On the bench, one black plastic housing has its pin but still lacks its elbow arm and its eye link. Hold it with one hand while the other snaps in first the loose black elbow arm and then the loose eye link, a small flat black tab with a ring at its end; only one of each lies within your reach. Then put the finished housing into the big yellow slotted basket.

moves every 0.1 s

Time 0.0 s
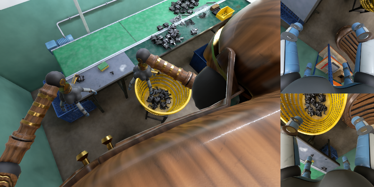C566 R502719374500600500417500444195t500390679i609500679m500609679r391500679e592653320 L398709329500600500583500556195t500610679i610500679m500390679r390500679e370646229

R500499499 L500499499
Ri503500499r497500499
Ri513500494r487500494
Ri523500489r477500489
Ri526500486r474500486
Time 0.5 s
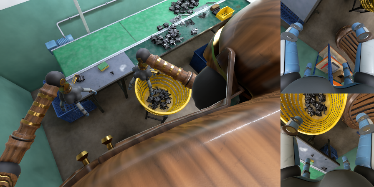C566 R502719374500600500417500444195t500390679i626500672m500609679r374500672e592653320 L398709329500600500583500556195t500610679i610500679m500390679r390500679e370645229

Ri522500486r478500486
Ri515500488r485500488
Ri509500492r491500492
hold
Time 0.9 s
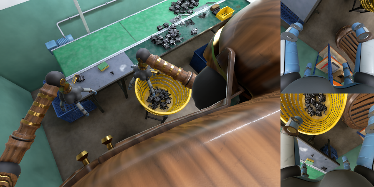C566 R502719374500600500417500444195t500390679i644500659m500609679r356500659e592653320 L398709329500600500583500556195t500610679i610500679m500390679r390500679e370646229

hold
Li503500499r497500499
Li513500495r487500495
Li523500489r477500489
Li529500483r471500483
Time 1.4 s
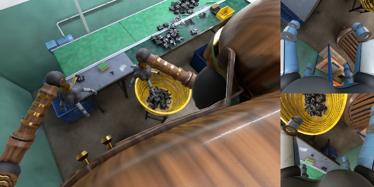C566 R502719374500600500417500444195t500390679i645500658m500609679r355500658e592653320 L398709329500600500583500556195t500610679i622500674m500390679r378500674e370645229

Li523500484r477500484
Li514500489r486500489
Li507500494r493500494
hold
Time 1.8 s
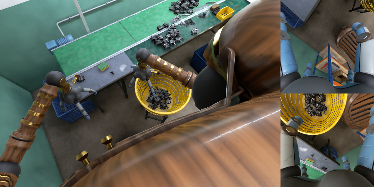C566 R502719374500600500417500444195t500390679i645500658m500609679r355500658e592653320 L398709329500600500583500556195t500610679i644500659m500390679r356500659e370646229

hold
hold
hold
R500500500501501501500
R499500502502502502500
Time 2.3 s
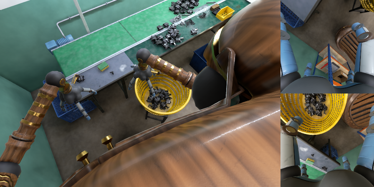C566 R502719374499600501416500445195t500390679i645500658m500609679r355500658e592653319 L398709329500600500583500556195t500610679i646500658m500390679r354500658e370645229

R499500504502503502500
R499500505502503502500
R498500506503503503500
R498501508504504503500
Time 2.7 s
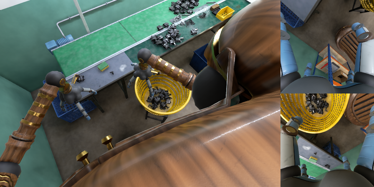C566 R501720377495600504414498449195t500390679i645500658m500609679r355500658e592654317 L398709329500600500583500556195t500610679i646500658m500390679r354500658e370645229

R499501510505505504500
R498500511505506505500
R498499513506506505500e497506489
R498499514506507505500e496507488
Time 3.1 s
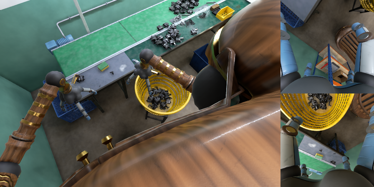C566 R500720383489599512410496457195t500390679i645500657m500609679r355500657e592656313 L398709329500600500583500556195t500610679i646500658m500390679r354500658e370646229

R499498515507507506500e497506487
R500497517508508506500e497506487
R500497519508508506500e496506487
R500496520508508507500e495507486
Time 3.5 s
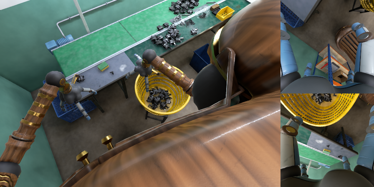C566 R500719392483595524406491467195t500390679i645500657m500609679r355500657e591658308 L398709329500600500583500556195t500610679i646500658m500390679r354500658e370646229

R501495520509509507500e495507485
R501495520509509507500e494507484
R501494519509509507500e493507484
R502494518509509507500e492508483 L500500498
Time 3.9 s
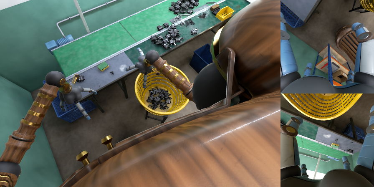C566 R500717402477589539404484479195t500390679i645500657m500609679r355500657e589661301 L398709329500600500583500556195t500610679i646500658m500390679r354500658e370645229

R501496516508509508500e490509483
R499498513507508507500e488508483
R496499509506507507500e485509483 L500499499
R493502504504506507500e483509483
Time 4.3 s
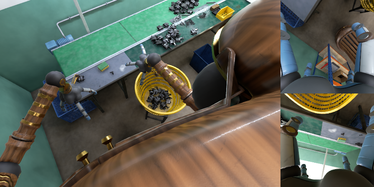C566 R499716408472583549404475488195t500390679i645500657m500609679r355500657e584665293 L398709329500600500583500556195t500610679i646500658m500390679r354500658e370645229

R487506499503506507500e481510484
R481509494501505507500e479509484
R475512488499503507500e476509485
R469513484497502507500e473509487
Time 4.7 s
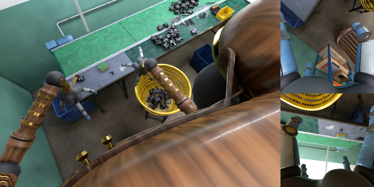C566 R489721405467579551407465494195t500390679i645500657m500609679r355500657e576668286 L398709329500600500583500556195t500610679i646500658m500390679r354500658e370646229

R462514480496501507500e470510489
R456513478495500508500e469509490
R452510478495499508500e467507492
R449506479495498508500e465506495
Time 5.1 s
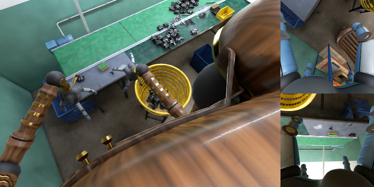C566 R469726396457578545411454497195t500390679i645500657m500609679r355500657e564672281 L398709329500600500583500556195t500610679i646500658m500390679r354500658e370646229

R448502481495498508500e465506498
R447498484495498508500e465505501
R447494486496498508500e464503503
R447491489496498508500e465502505
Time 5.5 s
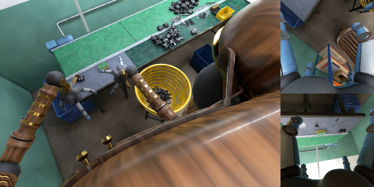C566 R446725390447575539418443498195t500390679i645500657m500609679r355500657e550674281 L398709329500600500583500556195t500610679i646500658m500390679r354500658e371646229

R450488491495498507500e466501509
R452487492494499507500e468499511
R456486494493500508500
R459485495491500507500
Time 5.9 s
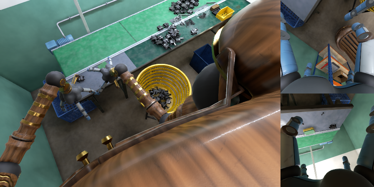C566 R425720387439573531424435503195t500390679i645500657m500609679r355500657e538674285 L398709329500600500583500556195t500610679i646500658m500390679r354500658e371646229

R463485496490501506500e472497518
R467485496488501506500e476496520
R470485498486502506500e477495524
R474485499486502504500e479493525
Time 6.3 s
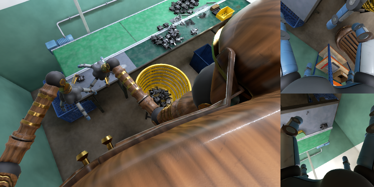C566 R410714385433572519430431518195t500390679i645500657m500609679r355500657e527672292 L399709329500600500583500556195t500610679i646500658m500390679r354500658e371646229

R480487498486501503500e482493525
R483485500486501502500e484492527
R487485501486501501500e486491528
R490485502486501500500e488490529
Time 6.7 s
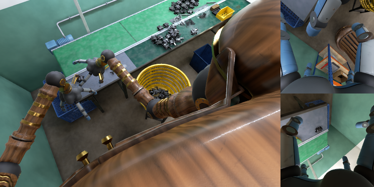C566 R403708384432573505432435534195t500390679i645500657m500609679r355500657e521669302 L399709329500600500583500556195t500610679i646500658m500390679r354500658e371646229

R493486502486501499500e490490530
R496486503488500498500e492489531
R498487503489500497500e495488532
R501487503489500496500e496487533
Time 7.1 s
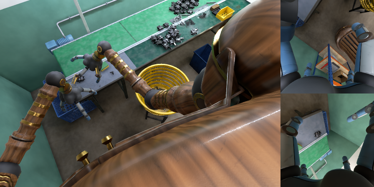C566 R400703385435576493431445546195t500390679i645500657m500609679r355500657e519665314 L399709329500600500583500556195t500610679i646500658m500390679r354500658e371646229

R504488503491499494500e498486533
R507489503492499493500e499485533
R509491503494499492500e501485532
R511493503496498491500e502485531
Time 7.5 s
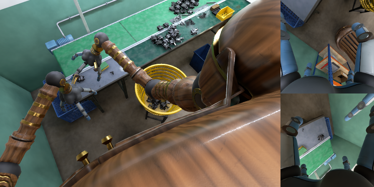C566 R403699386444581484425458551195t500390679i645500657m500609679r355500657e519660326 L399709329500600500583500556195t500610679i646500658m500390679r354500658e371646229

R513496503497498490500e503485529
R514497504498499491500e504485527
R515499506500499491500e505485525
R516500507502498491500e505485524
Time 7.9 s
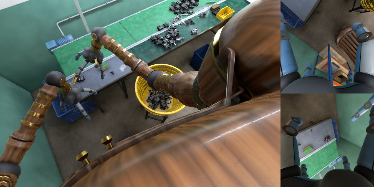C566 R410699389456588483419469550195t500390679i645500657m500609679r355500657e522655336 L399709329500600500583500556195t500610679i646500658m500390679r354500658e371646228

R516501507503498491500e505486523
R517503508503498491500e506486522
R518504508503499491500e506487520
R519504509503499491500e506487518
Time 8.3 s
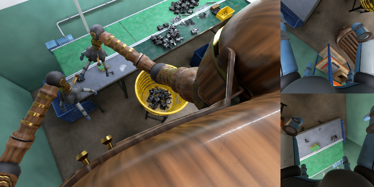C566 R417701393469594486415478547195t500390679i645500657m500609679r355500657e526650344 L399709329500600500583500556195t500610679i646500658m500390679r354500658e371646228

R520504508504499492500e507488516
R520504508504499492500e507488515
R520505507503499492500e506488515
R520505508503499493500e506489514
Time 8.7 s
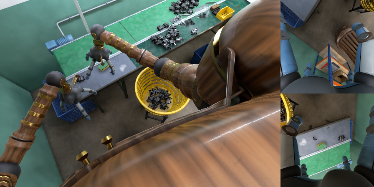C566 R426704397480598492412486545195t500390679i645500657m500609679r355500657e530646350 L399709329500600500583500556195t500610679i646500658m500390679r354500658e371646228

R519506507503499493500e506490512
R519505507503500493500e505490512
R519505506502500494500e505491511
R518504506502500494500e505491509
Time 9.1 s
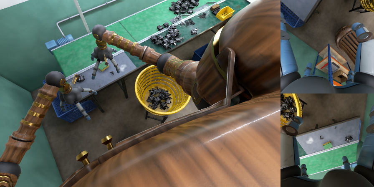C566 R435706400489599496411492544195t500390679i645500657m500609679r355500657e535643354 L399709329500600500583500556195t500610679i646500658m500390679r354500658e371646228

R517504505502500495500e503492508
R516504505502500495500e503492508
R514503504502500496500e502493507
R512503503501500496500e501494506
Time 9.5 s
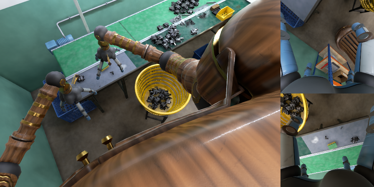C566 R441709403496600499410497544195t500390679i645500657m500609679r355500657e537641356 L399709329500600500583500556195t500610679i646500658m500390679r354500658e371646228

R511502502501500497500e500495505
R509501502501500497500e500495505
R507500501501500498500e499496504
R505500500e498497503
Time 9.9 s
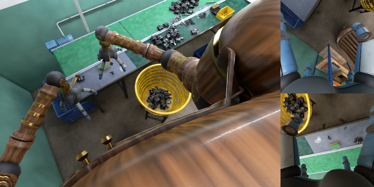C566 R445709404499600500410500544195t500390679i645500657m500609679r355500657e539639358 L399709329500600500583500556195t500610679i646500658m500390679r354500658e371646228

R502500499
R501500499
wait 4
R501498498
hold
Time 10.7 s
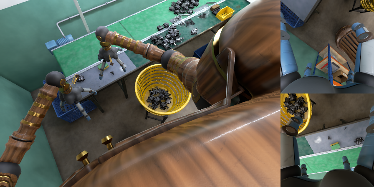C566 R445710404500600500410500544195t500390679i645500657m500609679r355500657e539639358 L399709329500600500583500556195t500610679i646500658m500390679r354500658e371646228

hold
R494499497500502500500 L501494501501503505500t500499500m500501500
R486499496500504500500 L502488503502508511500t500493500m500507500
R477498495500506500500 L503481505504512517500t500488500m500512500
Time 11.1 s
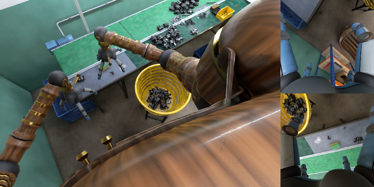C566 R442709403500600500411500546195t500390679i645500657m500609679r355500657e537639358 L399707330492600501586506551195t500608679i646500658m500392679r354500658e369644230

R471498494500508501500 L503477506505515521500t500489500m500511500
R467498493500508501500 L503475506504516523500t500491500m500511500e485476527
R467498493500508501500 L503475506504517523500t500494500m500511500e485474529
R468498493500508501500 L503475507504517523500t500495500m500511500e488475529
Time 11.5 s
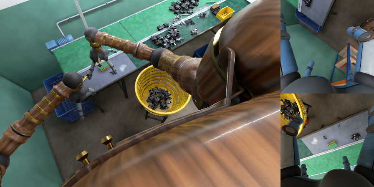C566 R428709401499600499418500557195t500390679i645500657m500609679r355500657e525636359 L399697333462592514589532531167t500594679i646500658m500407679r354500658e363635240

R468498493500508502500 L503475506505516523500t500495500m500511500e490475529
R468498493501509502500 L503475506505516523500t500493500m500511500
R469498493501509502500 L503476506504516524500t500492500m500511500
R468497493500508501500 L502476506504516524500t500492500m500511500
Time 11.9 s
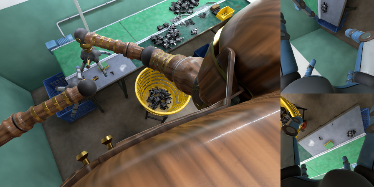C566 R414708398497600499426499568195t500390679i645500657m500609679r355500657e512633358 L399685337439572532578561513146t500586679i646500658m500421679r354500658e360624252

R468498493500508501500 L502476506505517523500t500492500m500512500e495469529
R468498493500508502500 L501476506505517523500t500492500m500512500e496466530
R468498493500508502500 L501476506504516523500t500492500m500512500e499468530
R468498493501508502500 L501477506504516523500t500492500m500512500e501471526
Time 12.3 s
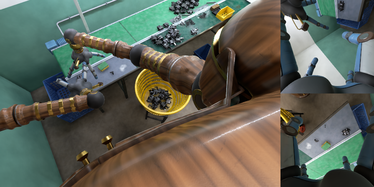C566 R399708396496600498435499576195t500390679i645500657m500609679r355500657e498628356 L399674341429546554555584501122t500576679i646500658m500434679r354500658e358610265

R469498493501508501500 L501477506505516523500t500492500m500512500e500484512
R469497493500508501500 L501476506505516523500t500490500m500512500e496496497
R469497492500508502500 L500477505505516523500t500488500m500513500e493500489
R472497493501508502500 L499479505504514521500t500488500m500513500e491500486
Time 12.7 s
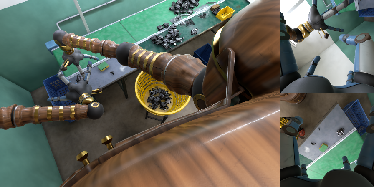C566 R385708393495600498446499584195t500390679i645500657m500609679r355500657e484621351 L399663345434517573522597497096t500564679i646500658m500449679r354500658e357605266

R477498495501506502500 L500483504504512517500t500488500m500513500e490499485
R484498496500504501500 L501487503503510513500t500487500m500513500e491501484
R490498497500503501500 L501490503502507510500t500487500m500507500e492502485
R496498498 Lt500487500m500506500e496502491
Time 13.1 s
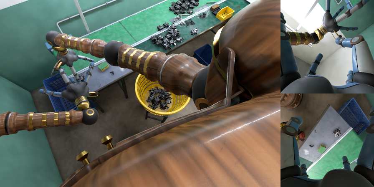C566 R377708391494600499452498588195t500390679i645500657m500609679r355500657e474614347 L399656347443502582501600499066t500548679i646500658m500463679r354500658e354606260

L502498500501501502500t500487500m500504500
Lt500496499m500503499
Lt500491496i497500503m500516494r503500503
Lt500497500i501500500m500501500r499500500
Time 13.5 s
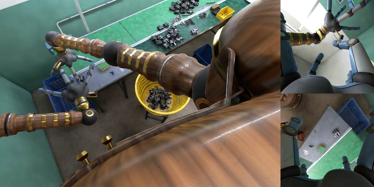C566 R376708391493600499452498588195t500390679i645500657m500609679r355500657e473614347 L399656347444500583500600500049t500537678i646500658m500469678r354500658e353606259

Lt500494498i499500501m500508497r501500501
Lt500484493i497500503m500520489r503500503
Lt500500501i501500499m500495502r499500499
R504498499 L503499499t500500501i501500499m500499500r499500499
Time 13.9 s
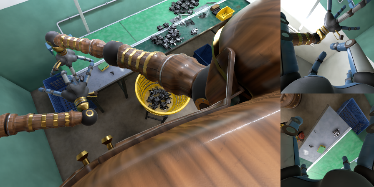C566 R376708391493600499452498588195t500390679i645500657m500609679r355500657e473614347 L399656347444500583500600500022t500525674i643500660m500484672r357500660e353606259

R505498499 Lt500508505i503500497m500484507r497500497
L503498500
Lm500493503
L502499499
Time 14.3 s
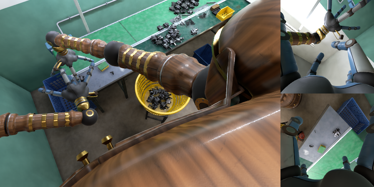C566 R376708391493600499452498588195t500390679i645500657m500609679r355500657e474615347 L399656347444500583500600500044t500532679i646500658m500469678r354500658e353606259

hold
R503499499 L502501499
R503503499e494499498 L502504500e499504500
R503509499e494505498 L502509500e499510500
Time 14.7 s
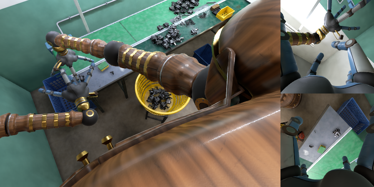C566 R376708391493600499452498588195t500390679i645500657m500609679r355500657e474614348 L399656347444500583500600500045t500533679i646500657m500468679r354500657e353606259

R503514499e494512498 L502515500e499516499
R502519499e493514497 L501520500e499519499
R502524499e491516495 L501524500e500523499
R502524499e491517494 L502525499e501524499
